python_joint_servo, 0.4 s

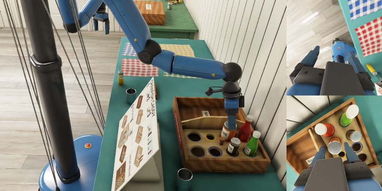R joints 55 27 66 1 -79 -2, 410 -680 150, 15 -19 -97, -80 -60 0, 64. L joints 32 0 113 0 -113 -15, 370 400 197, 0 0 -100, 30 -96 0, 94. Torso joints 830. Base. Camera -358 -1095 799, 49 66 -57, 82 -57 4
right.servo_j([0.957, 0.467, 1.155, 0.011, -1.374, -0.033])
right.gripper.move(0.064)
left.servo_j([0.566, 0.000, 1.970, -0.001, -1.971, -0.266])
left.gripper.move(0.094)
torso.move(0.830)
base.move(0.000, 0.000, 0.000)

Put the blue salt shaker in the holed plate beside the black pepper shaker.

right.servo_j([0.958, 0.466, 1.154, 0.011, -1.371, -0.033])
left.servo_j([0.568, -0.001, 1.967, -0.001, -1.968, -0.267])
torso.move(0.841)
